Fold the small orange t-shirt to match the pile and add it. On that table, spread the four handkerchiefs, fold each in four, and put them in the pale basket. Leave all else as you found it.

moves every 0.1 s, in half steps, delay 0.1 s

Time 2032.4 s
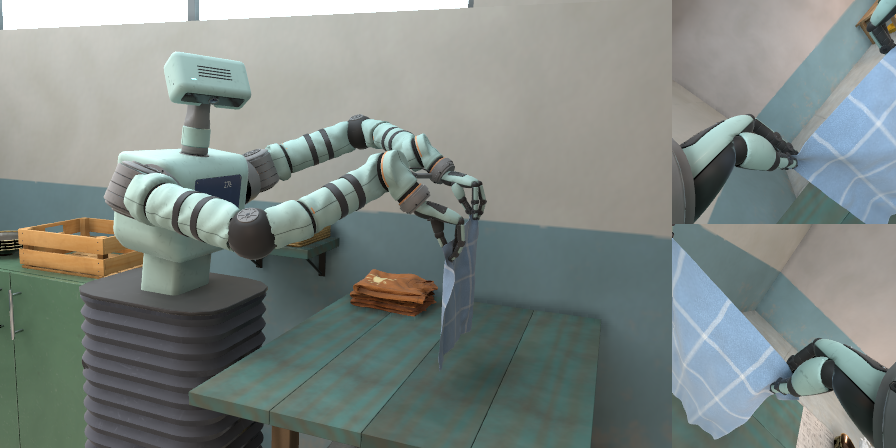C510 R559562544517598503594485470000t512535605i518543606m504540607e465548522 L581552595524596484421529554000t512464605i520458605m503460607e516507680

R533486483484494507500 L524516488515500517500
R525488486487494506500 L521514491512498513500
R516490491490496503500 L513508494509498510500
R506494496 L503500497504500506500
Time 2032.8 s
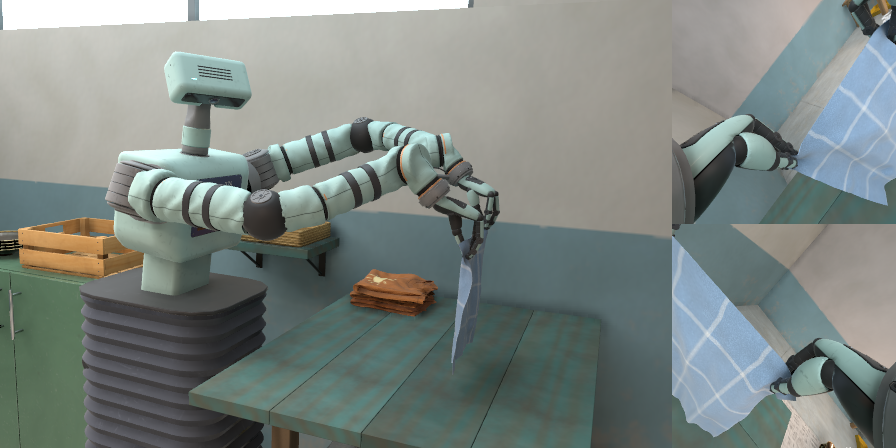C510 R566560541512599495596487475000t512535605i518543606m504540607e469541529 L586556593513599494418515556000t512464605i520458605m503460607e518509670

R497496497498500499500
hold
hold
hold
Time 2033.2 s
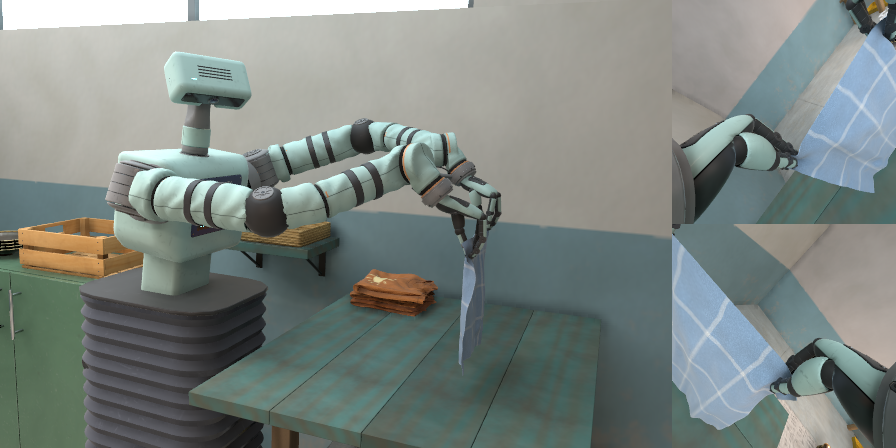C510 R566560540512599494596486476000t512535605i518543606m504540607e469541529 L586556593512599494418514556000t512464605i520458605m503460607e518509670

hold
L497498501
hold
R496496500 L497496501
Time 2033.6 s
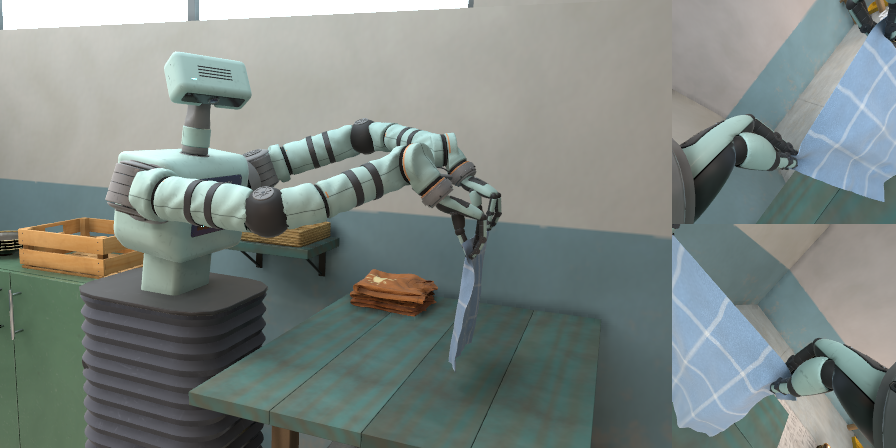C510 R566560540512599494596486475000t512535605i518543606m504540607e469541529 L586556593512599494418514556000t512464605i520458605m503460607e518509670

hold
hold
hold
hold
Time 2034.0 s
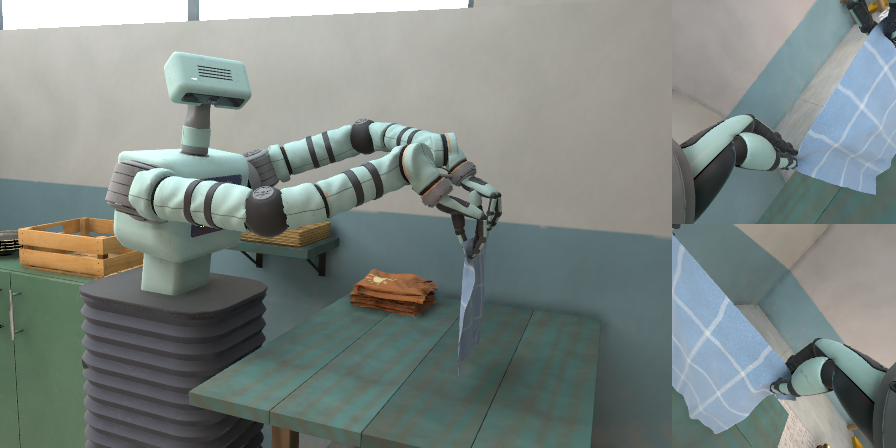C510 R566560540512599494596486475000t512535605i518543606m504540607e469541529 L586556593513599494418514556000t512464605i520458605m503460607e518509670

hold
hold
hold
hold
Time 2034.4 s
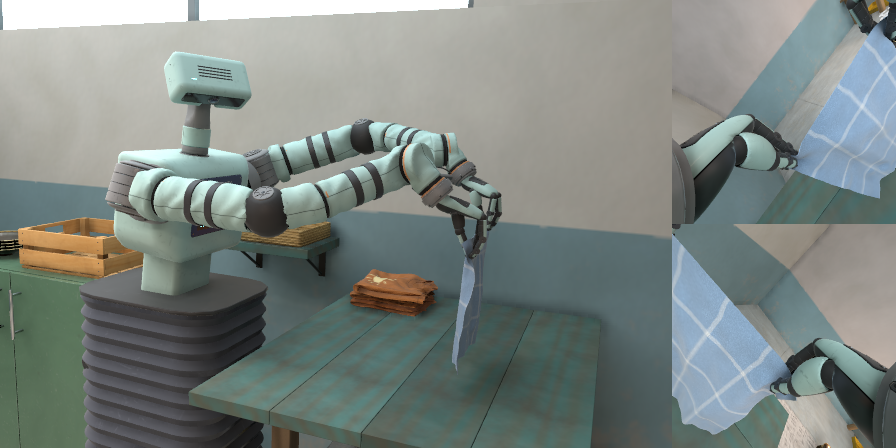C510 R566560540512599494596486475000t512535605i518543606m504540607e469541529 L586556593512599494418514556000t512464605i520458605m503460607e518509670

hold
hold
hold
hold
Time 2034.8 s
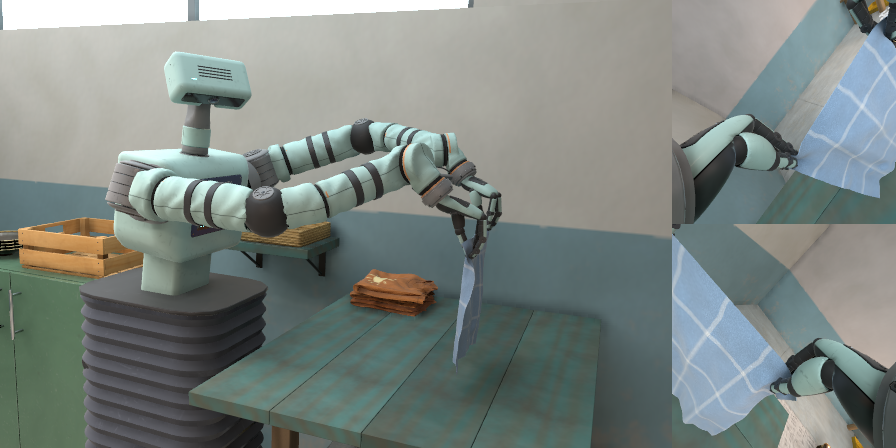C510 R566560540512599494596486475000t512535605i518543606m504540607e469541529 L586556593513599494418514556000t512464605i520458605m503460607e518509670

hold
hold
hold
hold
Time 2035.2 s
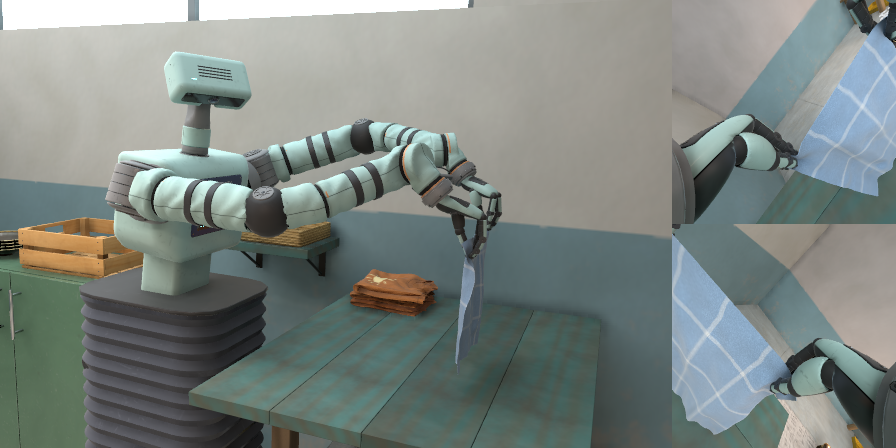C510 R566560540512599494596486475000t512535605i518543606m504540607e469541529 L586556593513599494418514556000t512464605i520458605m503460607e518509670

hold
hold
hold
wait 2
R496502500499500497500 L496502500499500497500
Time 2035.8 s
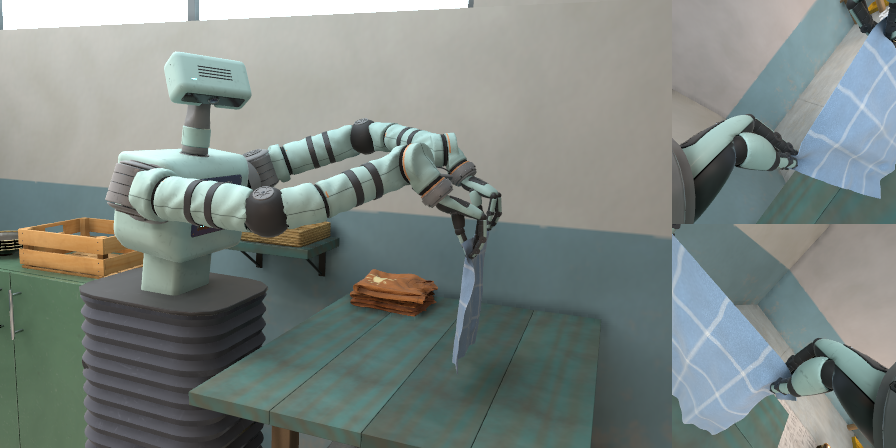C510 R566560540512599494596486475000t512535605i518543606m504540607e469541529 L586556593513599494418514556000t512464605i520458605m503460607e518509670

R493508502498500495500 L491510501498500495500
R490512505498500495500 L487516501498500495500
R487516506497500492500 L484520502497500492500e498500510
R484522507497500490500 L483524504495500490500e498498512
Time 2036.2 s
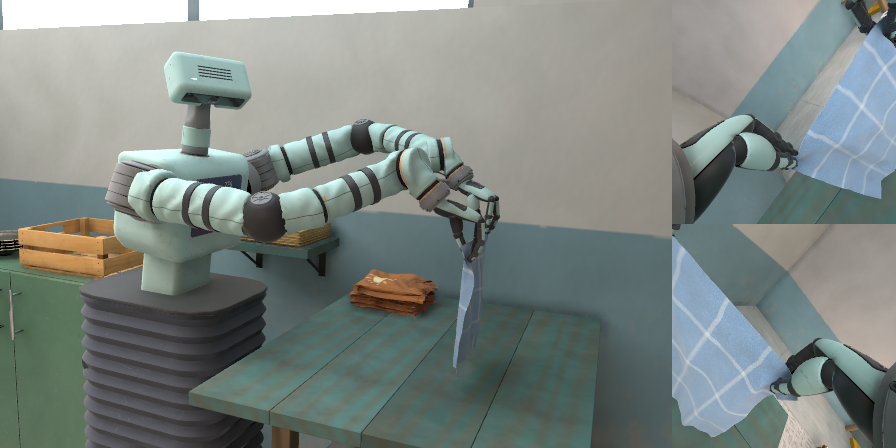C510 R565563541516598492595483475000t512535605i518543606m504540607e468546526 L585559593516598492419518556000t512464605i520458605m503460607e518509673

R482522508497500490500 L481524505497500492500e501508513
R480522507497500492500 L478526507497500492500e502508511
R479526509496500494500 L478528507e502512511
R477526510498500495500 L477528510498500495500e503514514
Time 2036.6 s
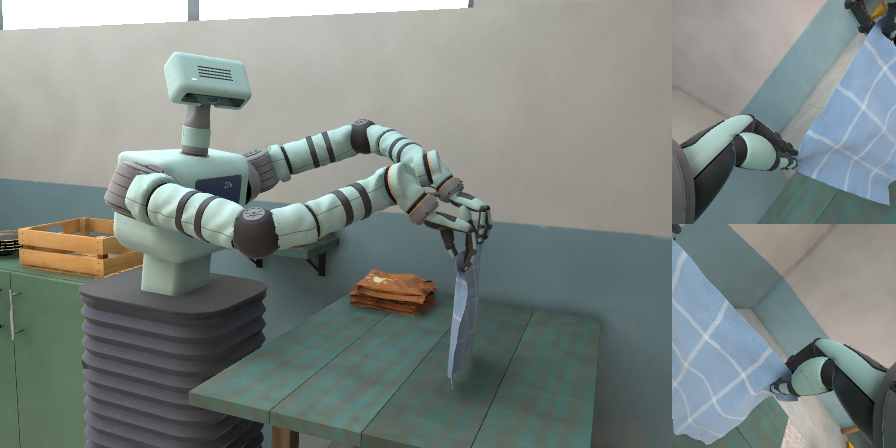C510 R562568543523597489594475476000t512535605i518543606m504540606e464553522 L581565595523597489420525555000t512464605i520458605m503460607e518510676

R475528510499500497500 L474530511498500495500e505520515
R470526512499500497500 L470530512e503520520
R466532515498500495500 L466534515499500497500e504522519
R464530514498498495500 L464530514498500495500e501516520
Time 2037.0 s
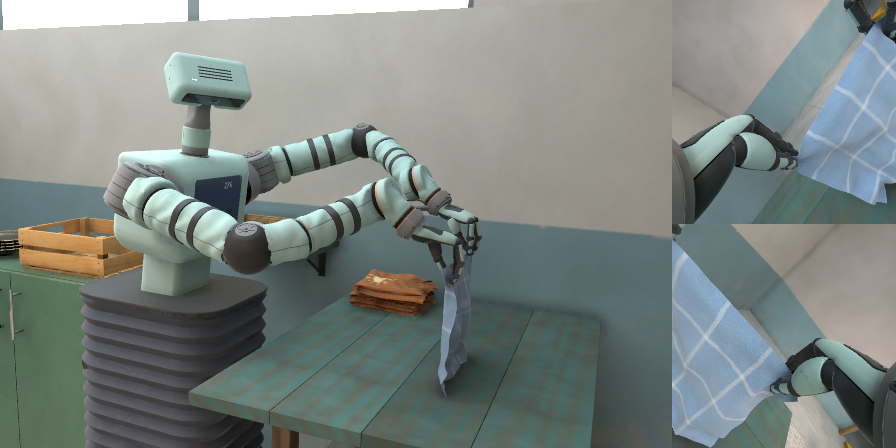C510 R557575545526596488593472476000t512535606i518543606m504540606e460559519 L576573597526596488421528554000t512464605i520458605m503460607e518514682

R463532513499500497500 L462532515498500495500
R462530515499500497500 L462532515500500496500
R463532518498500495500 L461534517500500496500
R464532516498500495500 L462532515497500497500
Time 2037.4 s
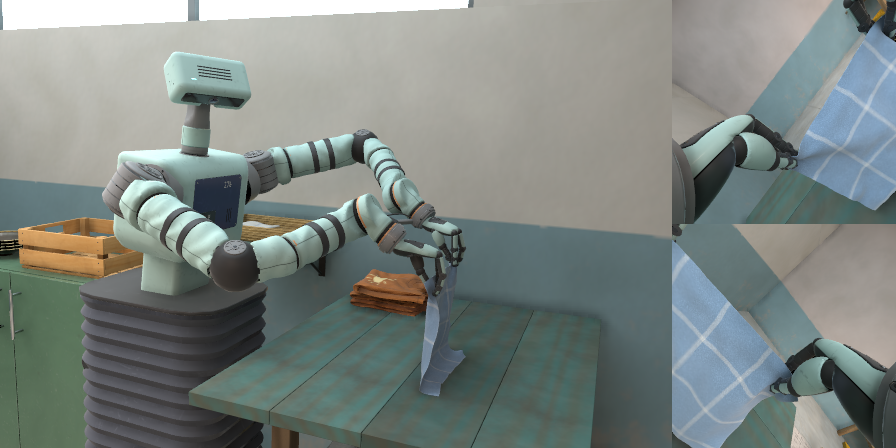C510 R549583549529595486592468477000t512535606i518543606m504540606e455567516 L568581601530595487422532554000t512464605i520458605m503460607e518519687

R462532515499500497500e480524492 L464532516497500497500
R462532515499500497500 L464532516500500496500
R464530514498500495500 L464530514500500496500
R467530513498500495500 L465530512498500495500
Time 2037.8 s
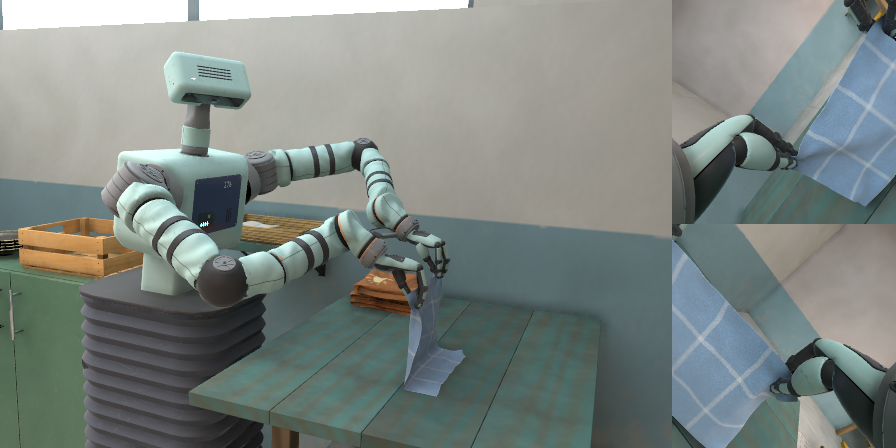C510 R541591552533593485591465478000t512535606i518543606m504540606e449573515 L560588604533593485423535553000t512464605i520458605m503460607e518525691

R469530514 L467532513497500497500
R469530514499500497500 L469532514499500497500
R469530514497500497500 L469532514500500496500
R469530514497500497500 L467532513498500495500e500524504
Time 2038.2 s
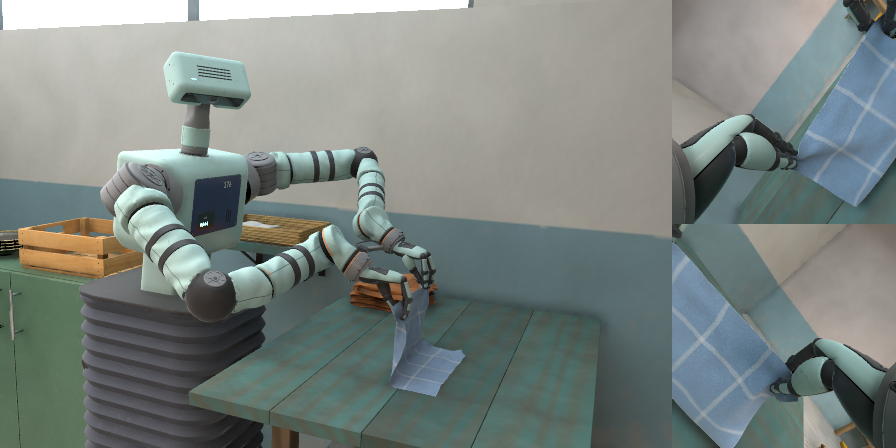C510 R534598555536592484590462478000t512535606i518543606m504540606e445580515 L554596607536592484424539553000t512464605i520458605m503460607e518532694

R470530512500500496500 L467530513
R470530512500500496500 L469532514499500497500
R470530512497500497500e483518500 L470532512
R469530514497500497500e483516500 L470530512499500497500
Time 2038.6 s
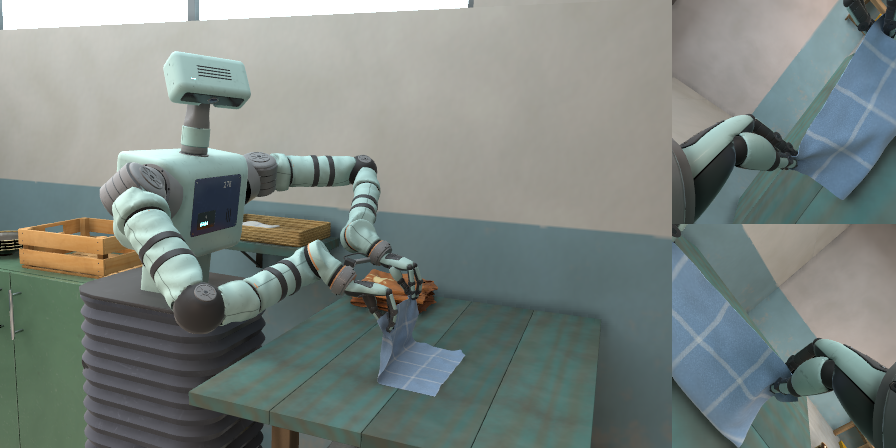C510 R528605558538591483588459479000t512535606i518543606m504540606e440585515 L547604610538591482425541552000t512464605i520458605m503460607e518537695

R470528512499500497500 L472530513498500495500
R472526513499500497500 L472528513498500495500
R474526511497500497500 L472528511
R475524510498500495500 L474526511500500496500
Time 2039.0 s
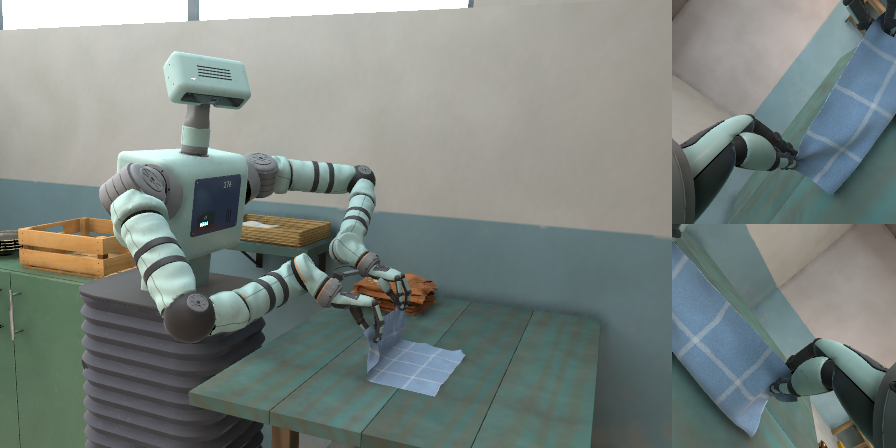C510 R522612561540589481587456479000t512535606i518543606m504540606e435589516 L541611613541589481427544552000t512464605i520458605m503460607e517544697

R475522510 L475524510498500495500
R477520508499500497500 L476522508
R479518509 L477520508499500497500e498518499
R479518509499500497500 L479518509
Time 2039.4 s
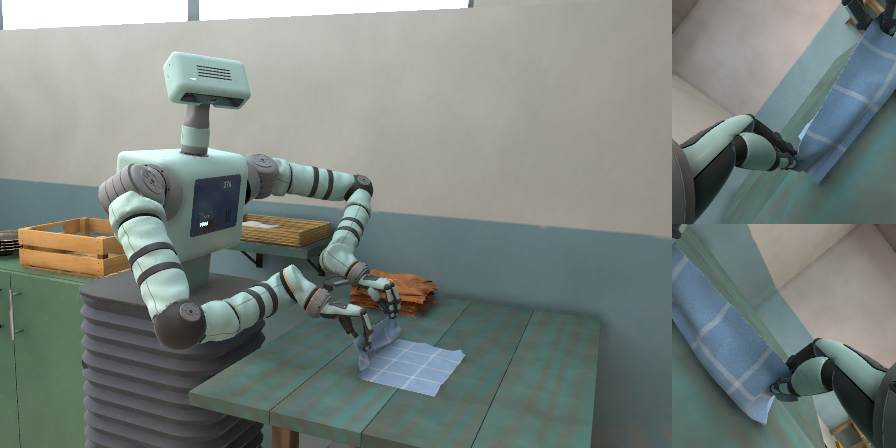C510 R517617563543588480586453480000t512535606i518543606m504540606e431593518 L536616615543588480428547551000t512464605i520458605m503460607e516550697

R480516507 L479518509
R483514506e492504499 L480518507499500497500
R483514506499500497500e494504500 L482516508
R483514506 L483514506
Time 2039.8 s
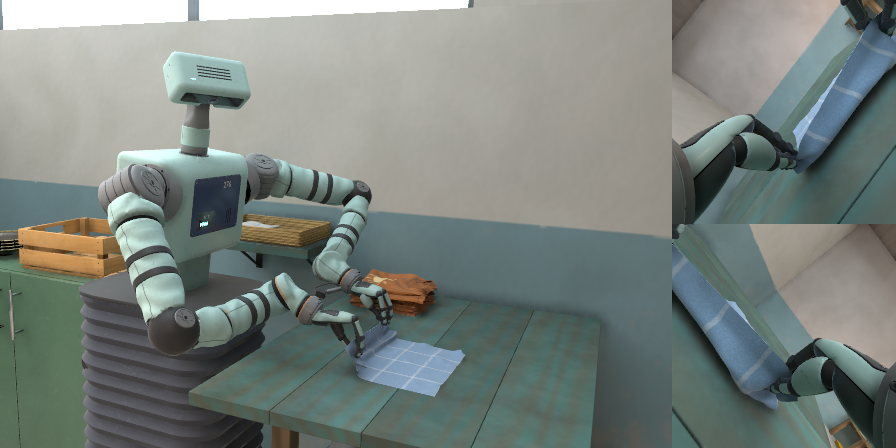C510 R514621565544587479586452480000t512535606i518543606m504540606e429595518 L532621617544587479429548551000t512464605i520458605m503460607e514555698

R484512507 L483512504499500497500
R488508504 L487510506
R490504503499500497500 L492506505
hold
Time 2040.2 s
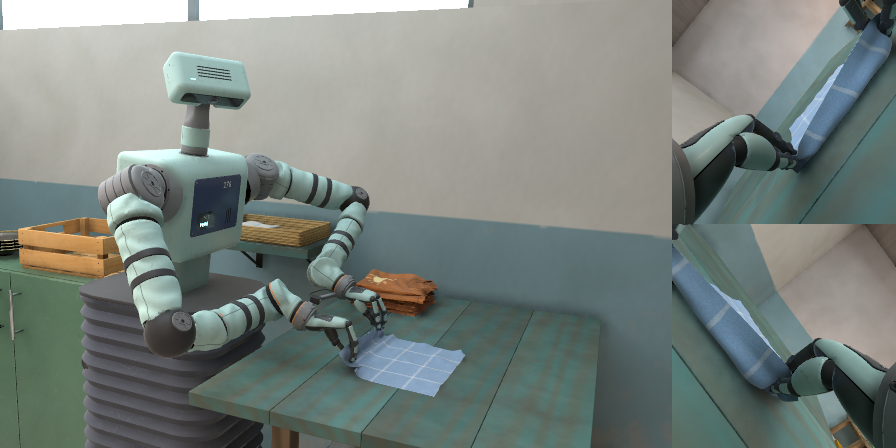C510 R511624566545587479585451480000t512535606i518543605m504540606e427596519 L529624618545587479429549550000t512464605i520458605m503460607e513558699

hold
L498498499
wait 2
R493498502 L495498502
R487498501 L492498503
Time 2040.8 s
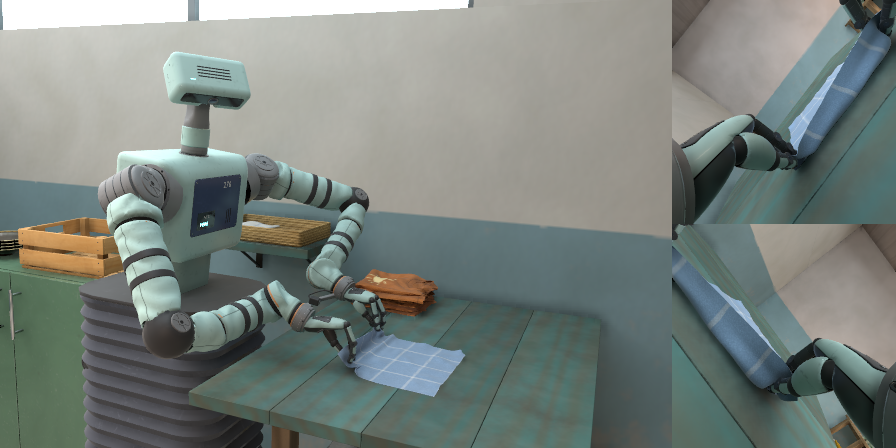C510 R510624566546586479585451481000t512535606i518543605m504540606e426597519 L529625618545587479429549550000t512464605i520458605m503460607e513558699

R480500503 L487498506
R475500503 L484500507
R474500505 L486500508
R476500506 L486500508e500500500
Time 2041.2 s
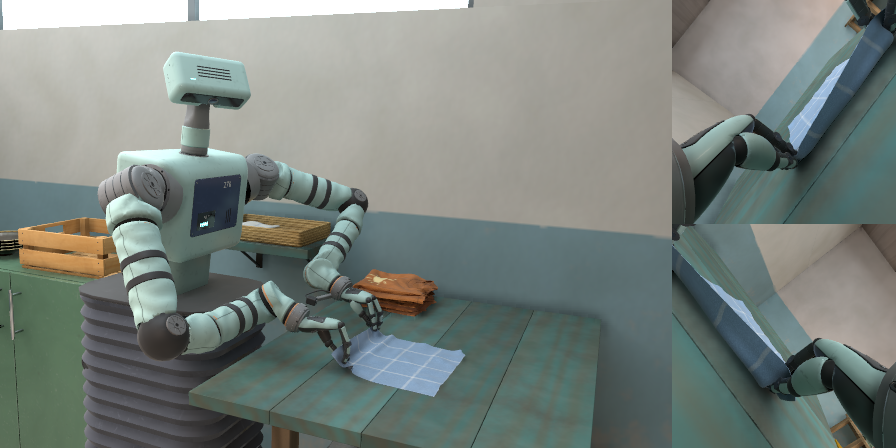C510 R506625567546586479585451481000t512535606i518543606m504540606e423598519 L526625619545587479429549550000t512464605i520458605m503460607e512559700

R480500503 L489500506
R485500501e496498494 L490500505
R491498501
hold
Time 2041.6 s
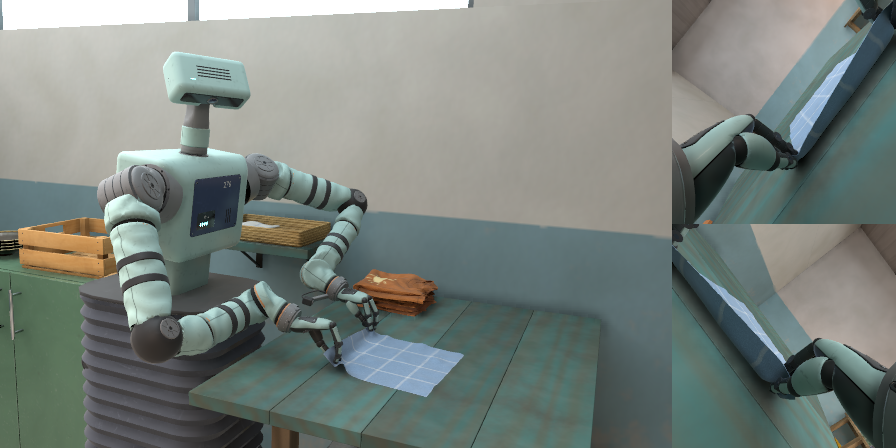C510 R503625568546586479585451481000t512535606i518543606m504540606e421599519 L524626620545587479429549550000t512464605i520458605m503460607e512560700

L499496502
hold
Rt501513496i499491497 Lt501487496
Rt501507498i499496499m500500499 Lt501493498i498503498m501500498
Rt500496499i499506500m499510499 Lt500505499i498494500m500489500
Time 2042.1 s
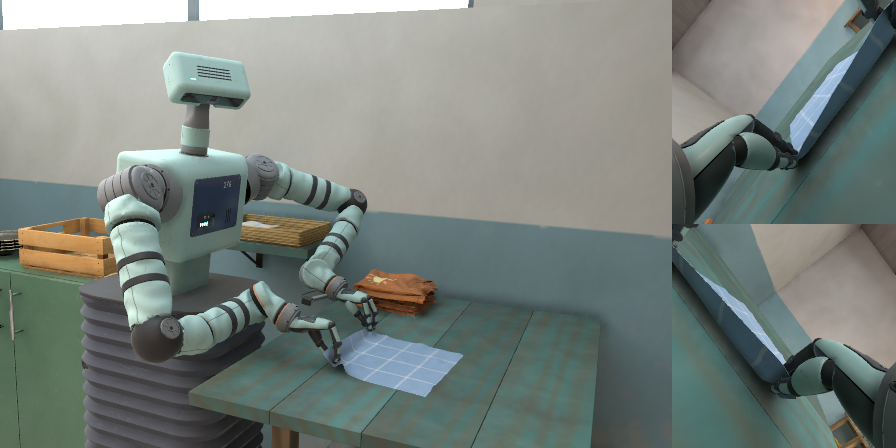C510 R503625568546586479585451481000t513534606i519544606m504540606e421599519 L524625621545587479429549550000t512464605i520458606m503460606e512559700

Rt500489499i499513500m500514500 Lt500513499i498486500m500485499
Rt500487499i499514500m500515499 Lt500515499i499487499m501486499
Rt500490499i500512499 Li499490499
Rt500496500i500504499m500504500 Lt500505500i500496500m500497500
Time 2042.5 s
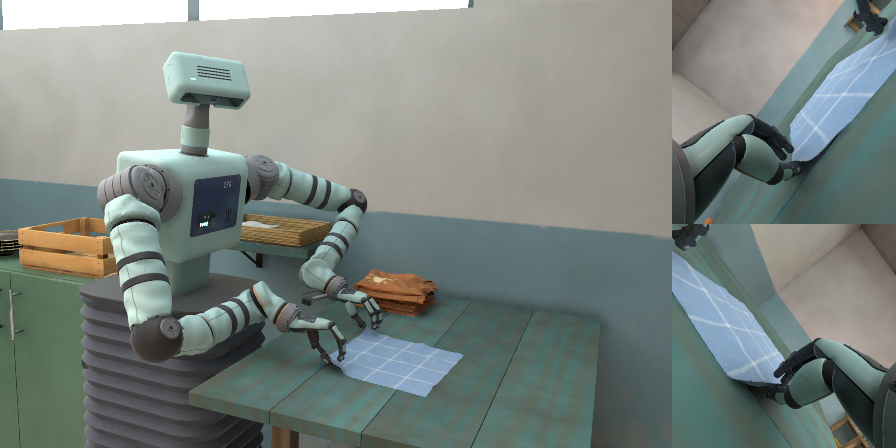C510 R503625568546586479585451481021t513523605i517557606m503556605e421599518 L524625621545587479429549550020t512477604i518444605m504444605e512559700

Rt500499500m500501500
Li500501501
Li500501500
R496496500 L496496500
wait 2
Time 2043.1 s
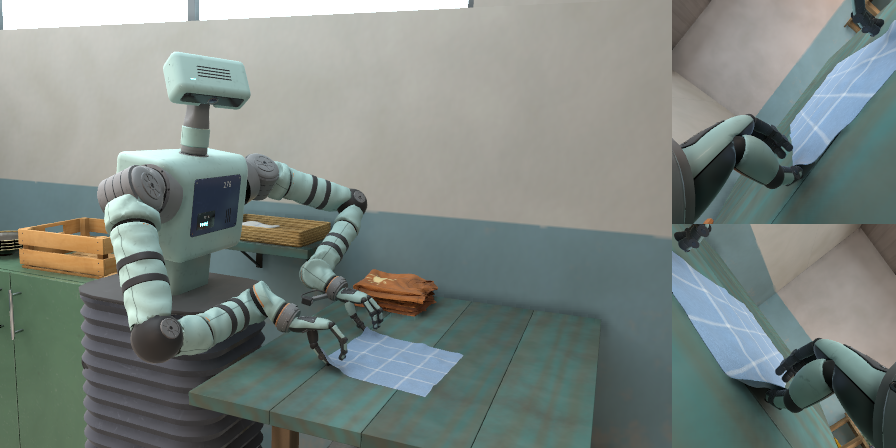C510 R502625568546586479585451481022t513522605i518557606m503557605e421599518 L524625621545587479429549550023t512478605i518444605m503443605e512559700

R497498501
hold
L496496500
hold
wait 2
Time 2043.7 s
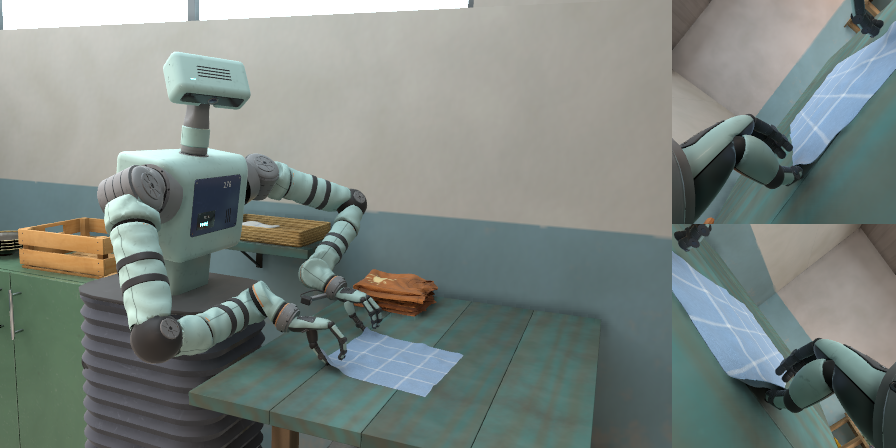C510 R502625568546586479585451481022t513522605i518557606m503557605e421599519 L524625621545587479429549550023t512478605i518444605m503443605e512559700

R493496502
R489496502 L497498501
R485498505 L492496503
R481498505 L490496505
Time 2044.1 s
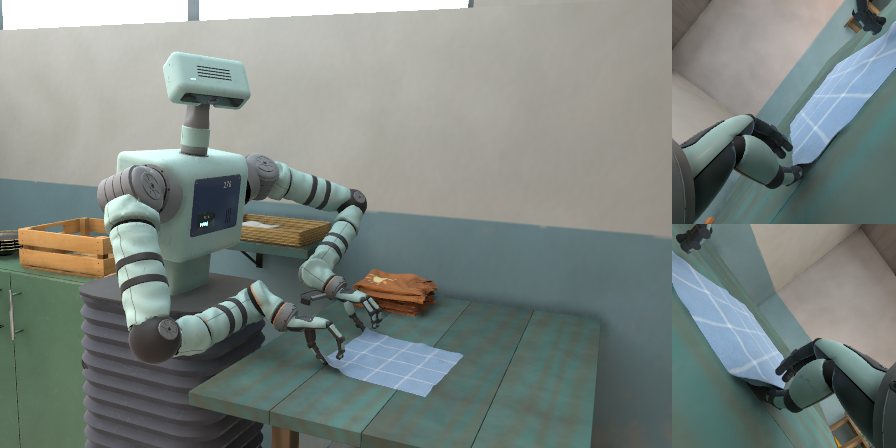C510 R500625568545586479585451481022t513522605i518557606m503557605e420600519 L523625621545587479429549550023t512478605i518444605m503443605e512560701

R478496507 L489498506
R478496507 L489498506
R477498508 L486496508
R476498508 L486496508
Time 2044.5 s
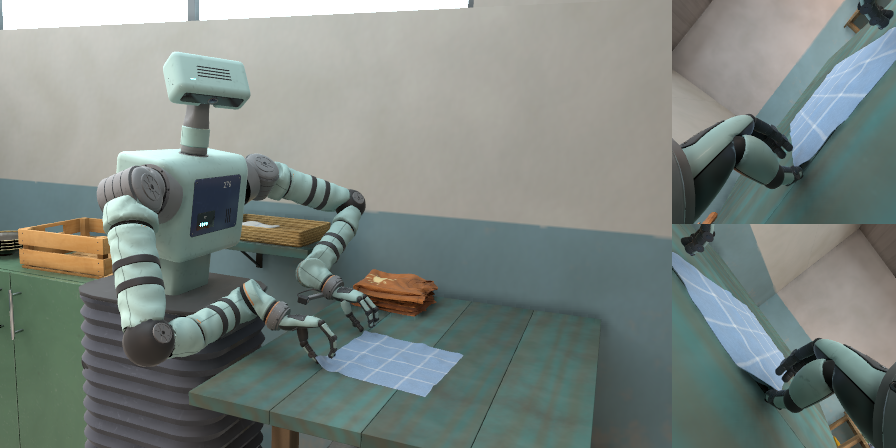C510 R496625570546586479585451481022t513522605i518557606m503557605e417601520 L521625623545587479429549550023t512478605i518444605m503443605e511560702

R476496506504500501500e490502498 L486496509499500502500
R476490506507498505500e491498495 L486492509500502506500
R474478507509498505500e487500495 L483478511500502511500
R474468505512498509500 L482466512499502514500
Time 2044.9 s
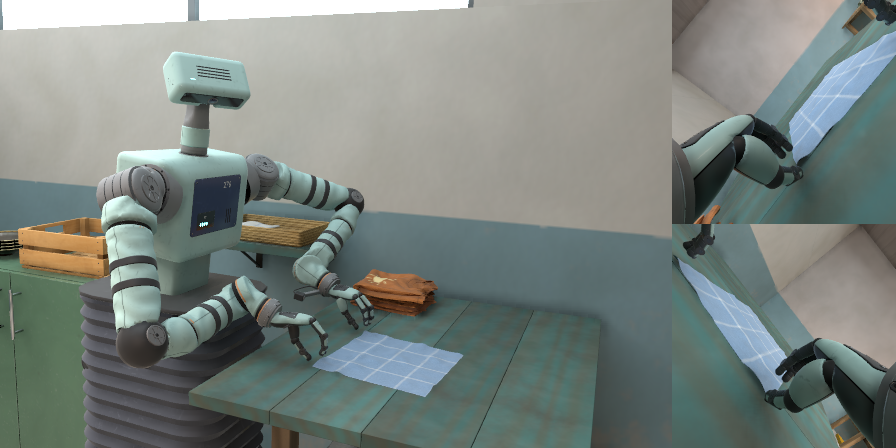C510 R490623572543589483586454479022t513522605i518557606m503557605e414602519 L518623625541589478427546551023t512478605i518444605m503443605e510558705

R479466505512498509500 L485466511497502514500
R483472504509500505500 L490472509498502510500
R490484503504500501500 L493484506
hold
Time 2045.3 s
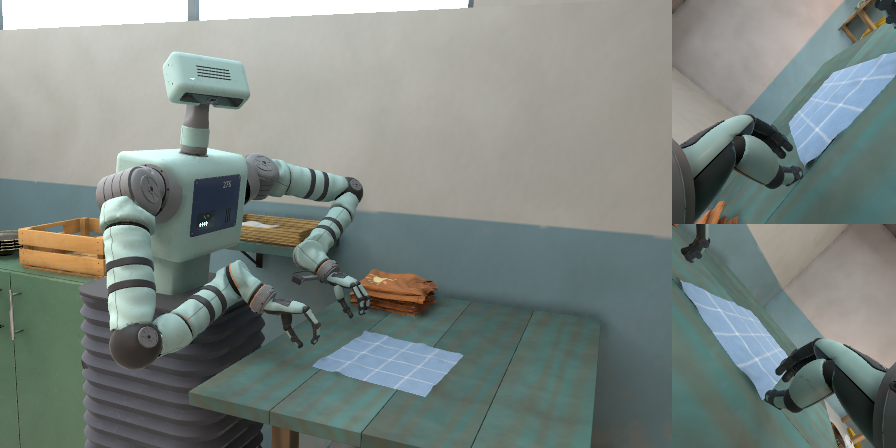C510 R487618573539591489588459477022t513522605i518557606m503557605e411602519 L515618627534591477425541551023t512478605i518444605m503443605e509551709

hold
hold
R498498499
R507494494501502503500t500496500i500504500m500504500 L507494494501500503500t500504500i500495500m500495500e509488488
R523486485502504505500 L522486483504498506500
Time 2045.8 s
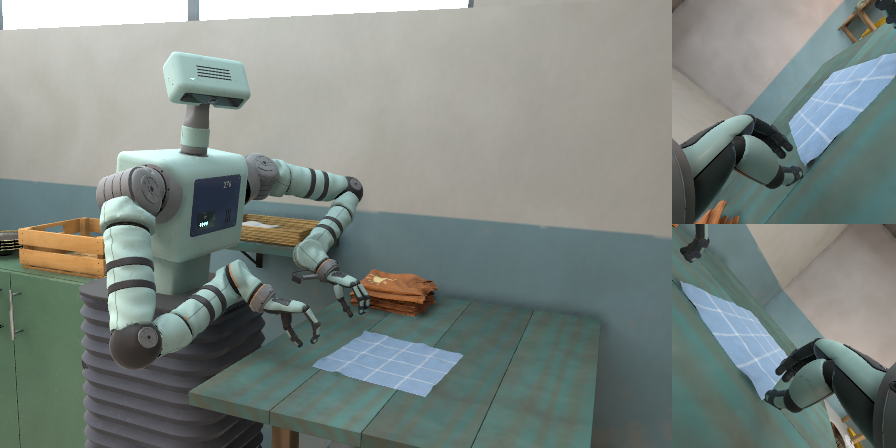C510 R487618573539591489589460477022t513522605i518557606m503557605e412602519 L515618627533591477424541551023t512478605i518443605m503443605e510550708

R542480474505506510500e533490498 L539480470507498509500
R559474463505508515500e548484499 L557474458508496512500
R568472458506510517500t500499500e554484504 L564470452511496517500
R568472458508510518500e555482507 L562472451511496517500
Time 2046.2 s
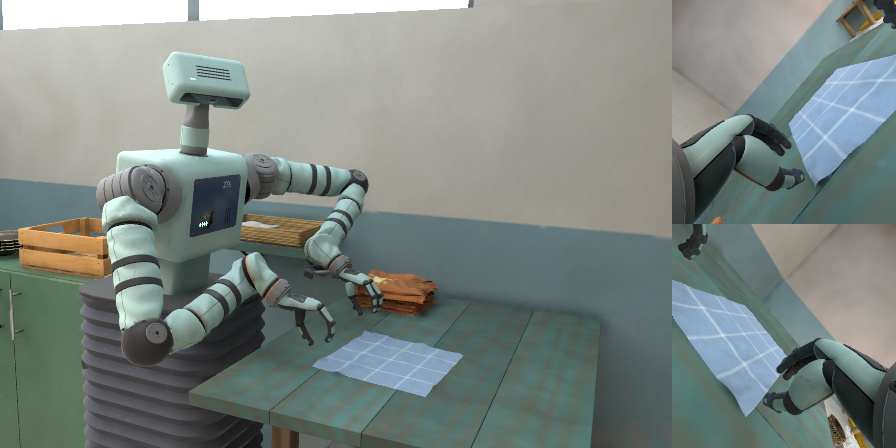C510 R498614566530595491591469471030t513518605i518561606m503561605e421600520 L526614620526595483420531552031t512482605i518439605m503439605e515542700

R563474460508510518500e555480508 L561474453511496517500
R560480461505510519500e554478510 L559478454511496517500
R557484464506510517500e552476510 L553482456509496514500
R554488465505510515500e547474506 L550488459509496514500
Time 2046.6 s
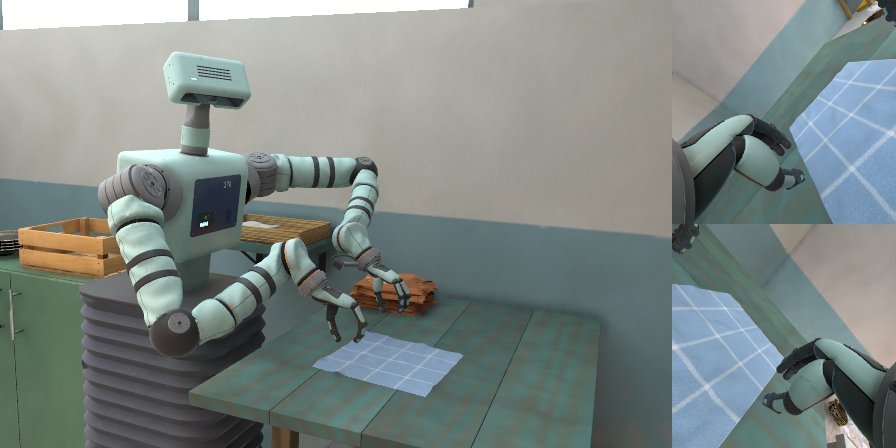C510 R512610557514599494592485463030t513518605i518561606m503561605e433595522 L540610609513599491415516551031t512482605i518439605m503438605e520533689

R552494466504508512500e542472503 L549492463508496512500
R549496468503506508500e535472499 L546494464505498508500
R546498471502504505500 L544496465504500506500
R544502470503502503500 L543500467502498505500
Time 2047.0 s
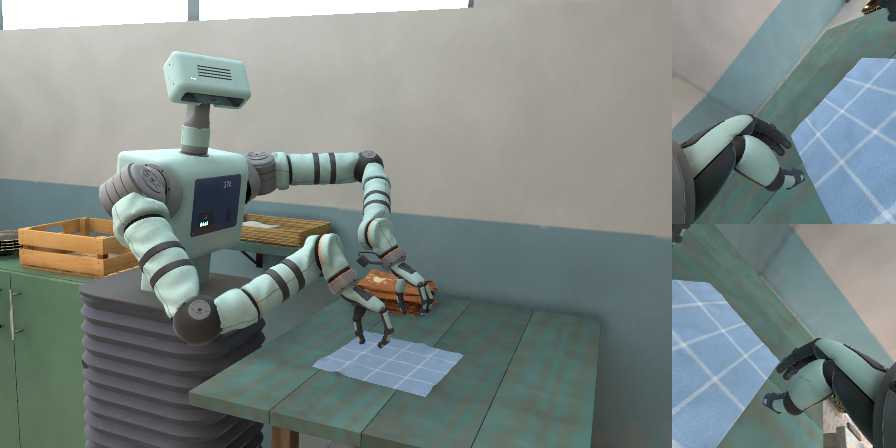C510 R524609550504600497590495457030t513518605i518561606m503561605e442589523 L551609601504600497413505550031t512482605i518439605m503438605e522531678

R543504472503502503500 L543504467503498503500
R541506473502504505500 L540506468503498503500
R539508472502504505500 L538508470502498505500
R536512473502502505500 L535512471502498505500
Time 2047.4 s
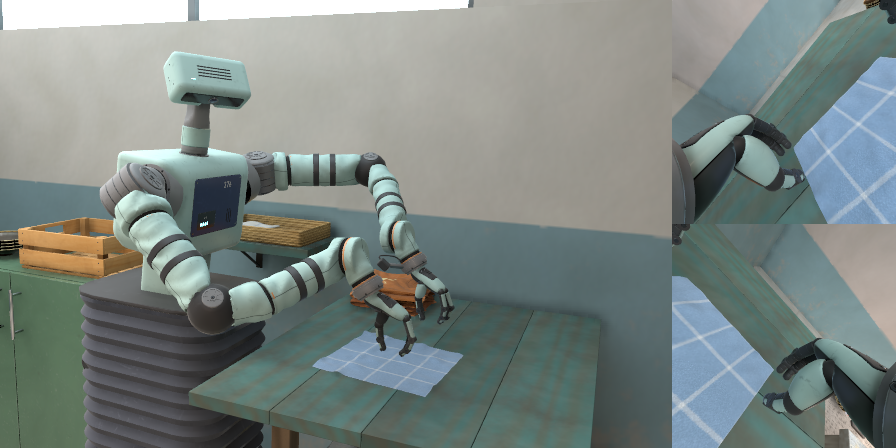C510 R534611544499600500589501455030t513518605i518561606m503561605e448584523 L560611594500600499413500549031t512482605i518439605m503438605e523533668

R535516477503502503500 L534516473503498503500
R532518478501504503500 L531518476502498505500
R527518480500504504500 L525518480502500505500e496522455
R518516486501502503500 L517514485
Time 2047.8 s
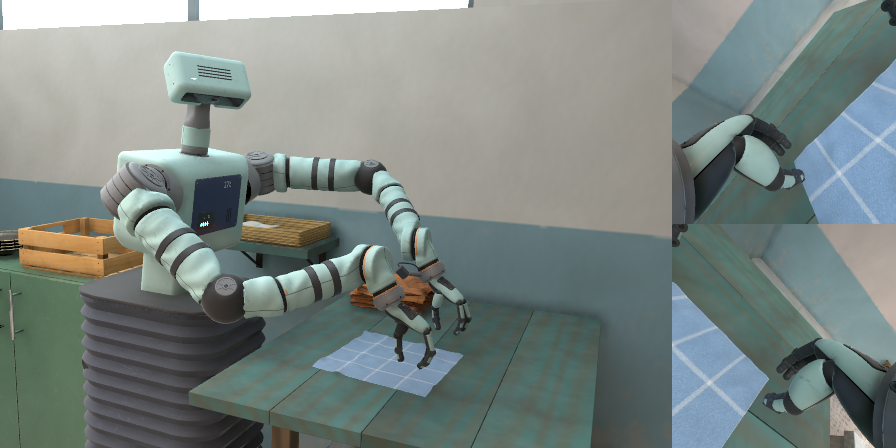C510 R542615539495600502588506453030t513518605i518561606m503561605e453579526 L568616588494600502412494548031t512482605i518439605m503438605e523537658

R509510493 L508508490500498500500
hold
hold
R496496499500500500500
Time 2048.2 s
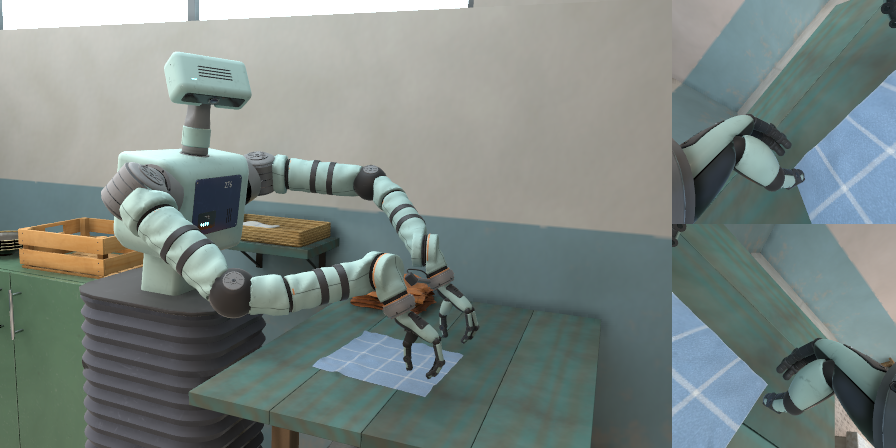C510 R544618537494600503588507452030t513518605i518561606m503561605e454579526 L570618586494600502412493547031t512482605i518439605m503438605e522539656

hold
hold
R502504505 L500504504
R508510507 L505510508
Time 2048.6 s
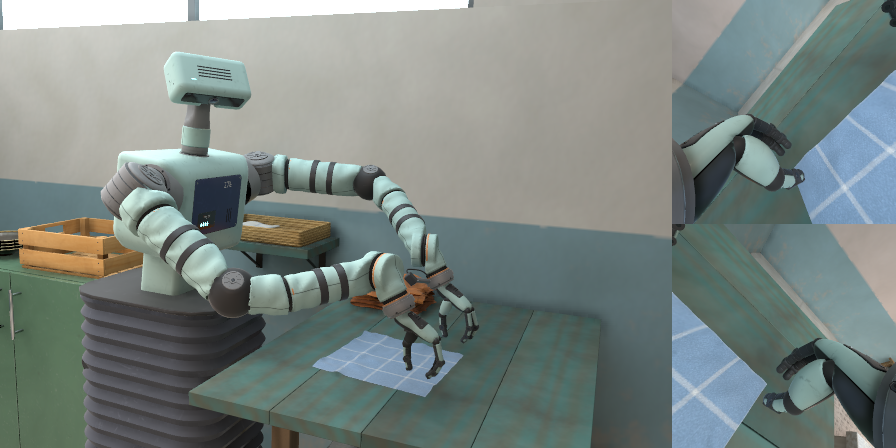C510 R544618537494600503588507452030t513518605i518561606m503561605e454579527 L570618586494600502412494547031t512482605i518439605m503438605e522539656

R510516508 L506516513
R511520511 L506522513
R506520507 L503520508
R501516503 L499518504
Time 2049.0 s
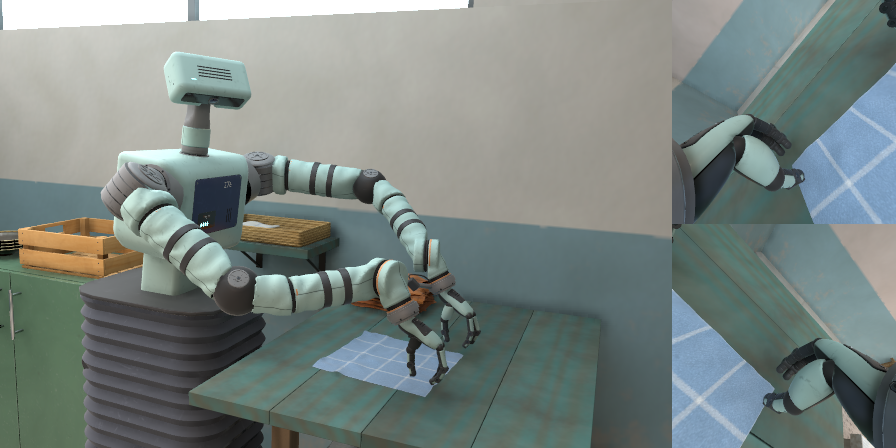C510 R547623539494600503588507452030t513518605i518561606m503561605e456578530 L572623588494600502412493547031t512482605i518439605m503438605e522543656

R497514501 L496516500
R497512501 L497512501
R497512501 L497512501
R497510501 L497510501
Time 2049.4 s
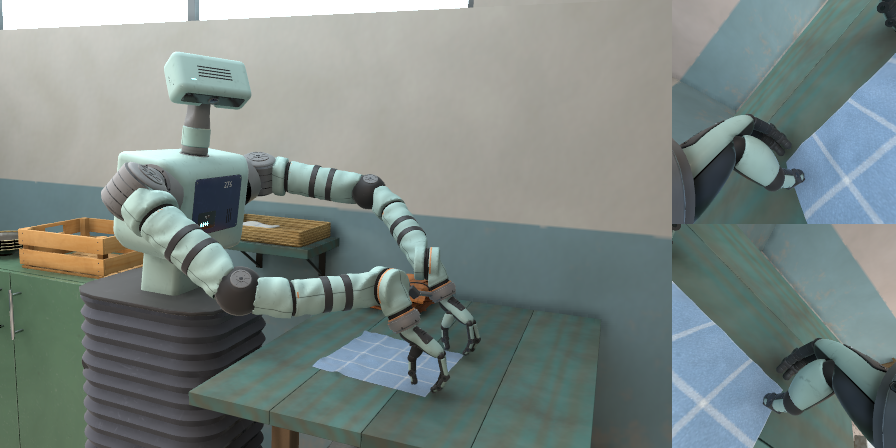C510 R547627539494600503588507452030t513518605i518561606m503561605e456579531 L572627588494600502412494547031t512482605i518439605m503438605e522546656

R496506500 L497506501
R496502500 L496502500
L496502500
L497502501502500501500m501501500
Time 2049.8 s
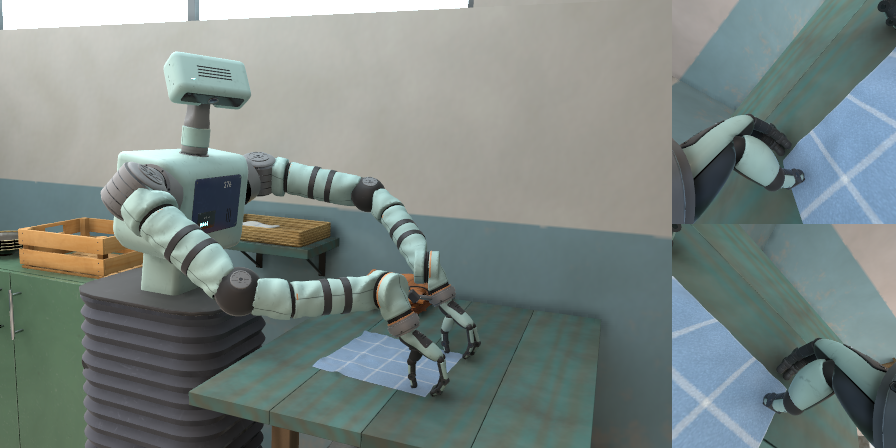C510 R547628539494600503588506452031t513518605i517561605m503561605e456579531 L572628588494600502412494547031t512482605i518439605m503438605e521547655

Li500501500
hold
Rt500503500i500497500m500497500 Lt500496500i500502500m500502500
R496502500t500506500i500495500m500495500 L495502502t500494500i500504500m500504500
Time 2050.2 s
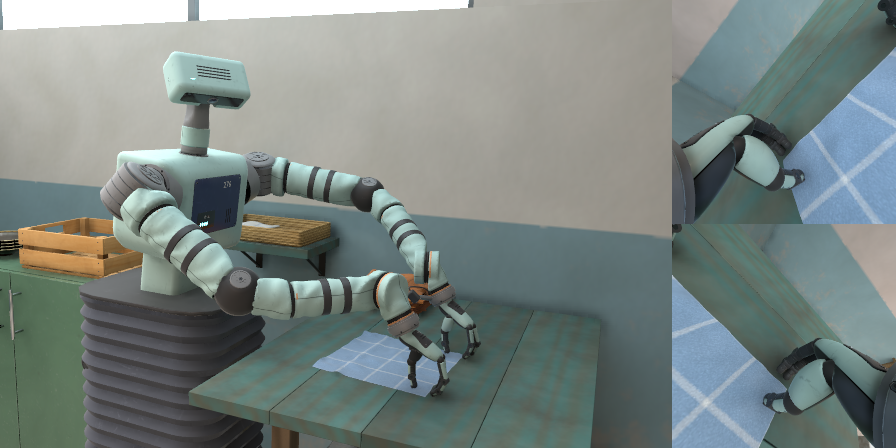C510 R547628539494600503588506452030t513518605i517561605m503560605e456579531 L572628588494600502412494547030t512481605i518439605m504440605e521547655

R493502502501500503500m500495500 L492502503m500504500
Rt500505500i500494500m500495500 L490502503501502503500t500495500m500504500
R491504501500500504500i500494500 L492502503i500505500m500504500
R490504503t500502499i500497499m500499500 L492502505503500503500
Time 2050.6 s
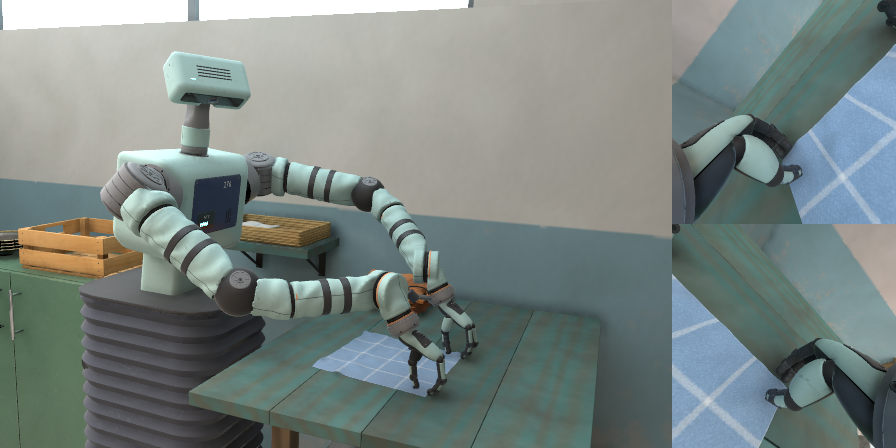C510 R547628539493600503588507452019t513524605i518558606m503554605e456580531 L572628589494600502412493548020t513475605i518441605m504445605e522547656

R490504503t500507498i500493498m500498499 L492502505i500505500
R490504503501500503500t500508498i500493498m500497499 L492502503t500498500i499501500
L490502503501500503500t501494498i499504499m500501499
R495500502501500503500 Lt500501500i500504500m500501500
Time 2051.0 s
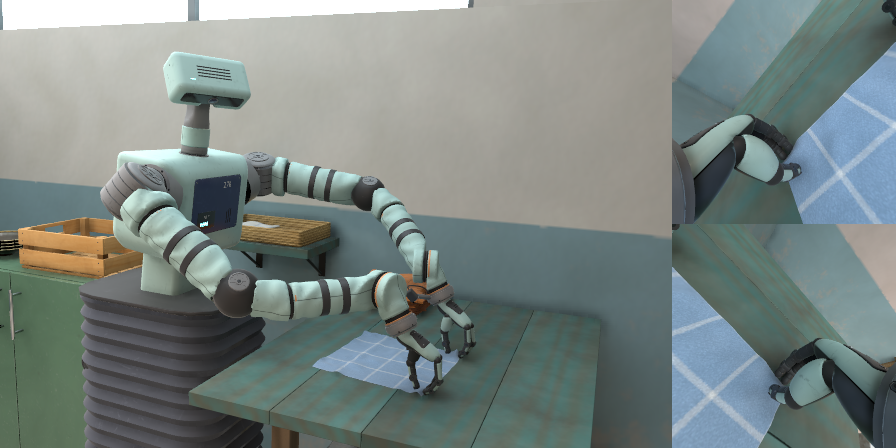C510 R546628540493600504588508453007t513532603i518551604m504551604e456580531 L571628589492600503412492547016t513472604i518443605m504447605e522546656

L494502504t500502500i500505500
Ri500499500 Li500504500
hold
Rt500499501i500500501
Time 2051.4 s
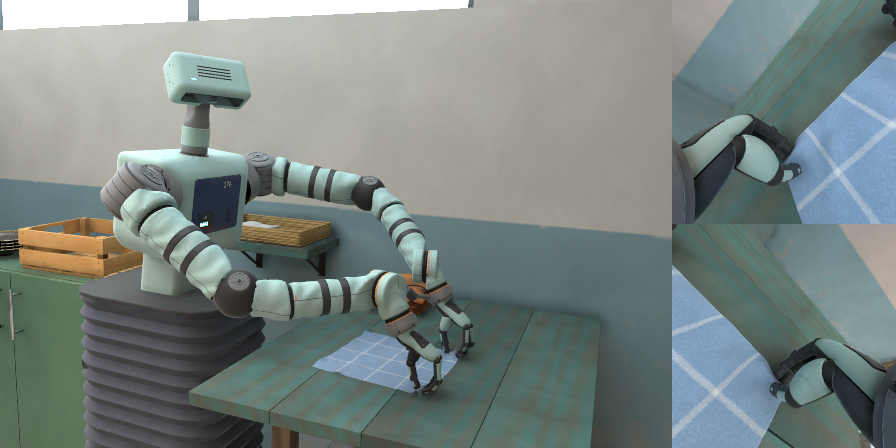C510 R545628540492600504588509453006t513532603i517550604m503551604e456580531 L570628589492600503412491547015t513474604i518447605m504447605e522546656

Rt500498501i500501501 Li500502500
Lt500498500i500504500m500502500
R496500500t500503499i500498500m500498500 L495502502502500501500t500496500i500505500m500504500
R494500500501500503500t500504499 L494502504t500496500i500506500m500504500
R493500502m500498500 L492502503t500496500i500506500m500504500
Rt500503499i500498499m500498500 L492502503501500503500t500496500i500506500m500505500
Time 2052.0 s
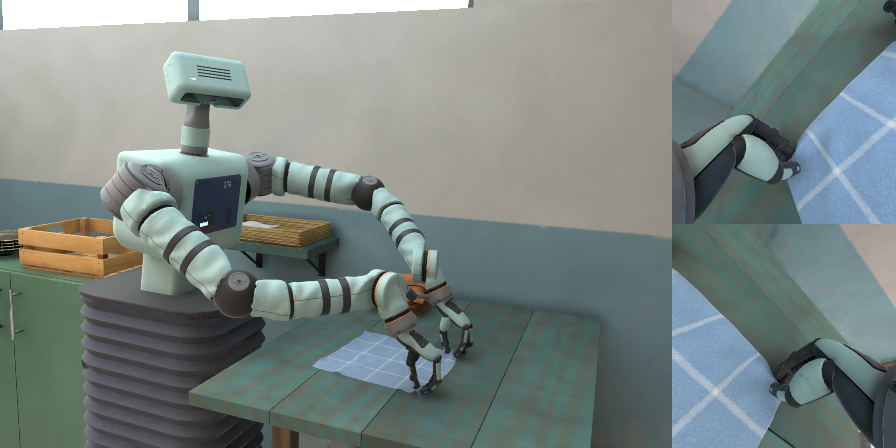C510 R545628540491599505588510453004t513533603i517549604m503550604e455580531 L570628589492600504412491547007t513471604i518452606m504451605e522546656

R495500502501500503500t500503499 Lt500496500i500507499
R493500502 L494502504t500496500i500507498m500505500
L492502503502500501500t500496500m500505500
R495500502501500503500 L492500503503500503500m500505500
